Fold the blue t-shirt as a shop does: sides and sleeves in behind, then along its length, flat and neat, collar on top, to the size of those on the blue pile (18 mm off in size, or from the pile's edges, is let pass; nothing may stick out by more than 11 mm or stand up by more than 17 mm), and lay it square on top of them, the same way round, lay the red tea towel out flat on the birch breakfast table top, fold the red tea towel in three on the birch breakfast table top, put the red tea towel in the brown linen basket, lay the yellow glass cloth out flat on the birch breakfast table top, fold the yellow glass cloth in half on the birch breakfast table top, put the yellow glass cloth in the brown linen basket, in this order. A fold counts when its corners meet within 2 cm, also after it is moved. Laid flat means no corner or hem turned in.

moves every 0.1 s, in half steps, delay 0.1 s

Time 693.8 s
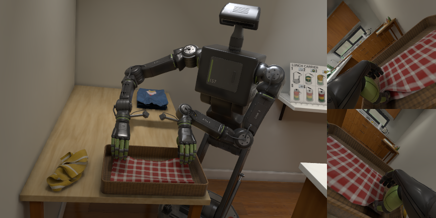C523 R483672517503596473510473404052t515513624i521580625m504580625r488581622l472583609e480617627 L544673522503596473490527596052t515487624i521420625m504419625r487419622l472417609e615652547

R503496506 L501498508498504500500
R501498508 L501498510498506500500
R501498508 L500496512498508500500
R501496508498500500500 L498496512498508500500
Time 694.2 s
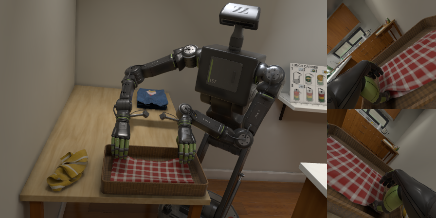C523 R483672518503596472510472404052t515513624i521580625m504580625r488581622l472583609e479616628 L544673524502596472493528596052t515487624i521420625m504419625r487419622l472417609e615652548

R501496508 L497496510500508500500
R503496508498500500500 L499496508500508500500
R503494506 L501494508500510500500
R503490506498500500500 L501492506500510500500
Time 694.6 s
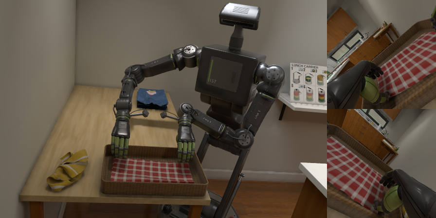C523 R482672519503596471510471405052t515513624i521580625m504580625r488581622l472583609e479616630 L543673526501596471498529596052t515487624i521420625m504419625r487419622l472417609e616653548

R503488506 L499490506500508500500
R501488506 L499488504500508502500
R501488506 L501490504500508502500e502496488
R503488504498500500500 L502492502500506500500
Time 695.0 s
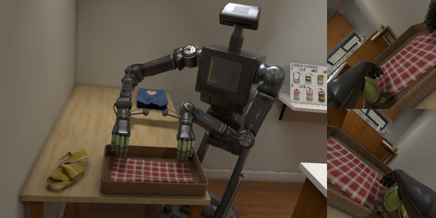C523 R482670520503595470510470405052t515513624i521580625m504580625r488581622l472583609e479615631 L542671527498596471505529596052t515487624i521420625m504419625r487419622l472417609e617653547

R504492501 L502492502
R502494502 L502494502500502500500
hold
L502496500
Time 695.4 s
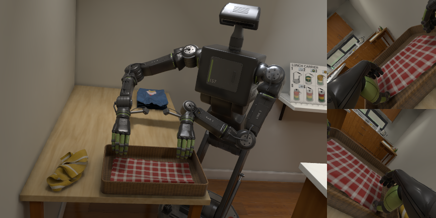C523 R482669521503595469510469405052t515513624i521580625m504580625r488581622l472583609e478615632 L542670527498596471508529595052t515487624i521420625m504419625r487419622l472417609e617652545

hold
L502498500
R504494499 L502496500
R502484500500502500500 L502488498498502500500
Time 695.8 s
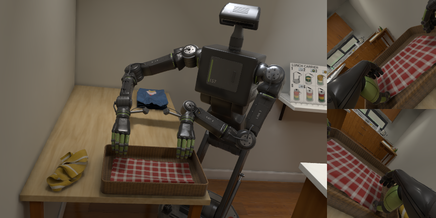C523 R482669521503595469510469405052t515513624i521580625m504580625r488581622l472583609e478615632 L542670527497596471508529595052t515487624i521420625m504419625r487419622l472417609e617652545

R502472500 L503474495498506500500
R500454500500506500500 L506458489496510501500
R496440501500510500500 L507444481494512501500
R490434499500514500500e490476503 L508432471492514501500
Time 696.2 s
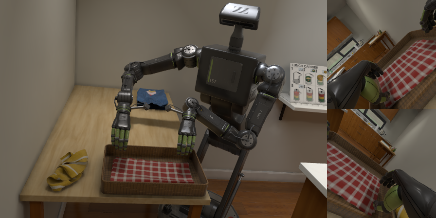C523 R481662521502595469506469405052t515513624i521580625m504580625r488581622l472583609e478613633 L543663525496595469513531594052t515487624i521420625m504419625r487419622l472417609e617651543

R483436496500518500500e491476505 L508424460492514501500
R475446494500524500500 L511424452492514501500
R467454493500528500500 L512428446494514501500e510472446
R458462492500530500500 L514434443494514503500e516470447
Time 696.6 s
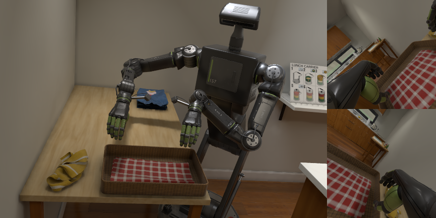C523 R476650520498595470492469405052t515513624i521580625m504580625r488581622l472583609e476609634 L544648516491593464523537590052t515487624i521420625m504419625r487419622l472417609e618647534

R452466489500530502500 L516438441494512503500
R450474487500532502500 L516448441494510503500
R448480489500532500500 L516456441496508501500
R446484490500530500500 L516462441496506501500
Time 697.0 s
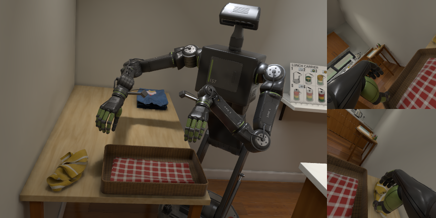C523 R465644518491595471470470409052t515513624i521580625m504580625r488581622l472583609e476609631 L546636503487592462530540587052t515487624i521420625m504419625r487419622l472417609e623641523

R448488489500528502500 L516470445
R456492490500526502500 L513478454498502502500
R466494491500520502500 L513484462498502502500
R477496493500514502500 L510488474
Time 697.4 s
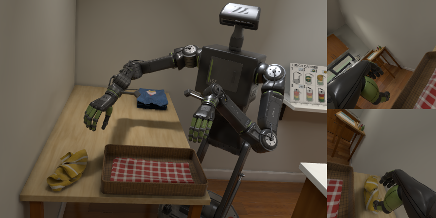C523 R454642515485595474453470417052t515513624i521580625m504580625r488581622l472583609e477610626 L549630492485591461532542585052t515487624i521420625m504419625r487419622l472417609e627638518

R485496496500510500500 L508492483
R494496499498506500500
hold
R502498502
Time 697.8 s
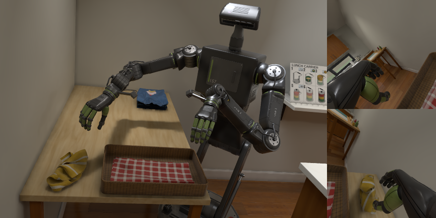C523 R451642514483595474448469420052t515513624i521580625m504580625r488581622l472583609e477610623 L549629489485591461532542585052t515487624i521420625m504419625r487419622l472417609e629637516

hold
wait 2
L501508506504498499500t500488500i500512500m500512500r500512500l500512500
L498518512506496499500
L497528521510492497500t500488500i500512500m500512500r500513500l500511500e483506511
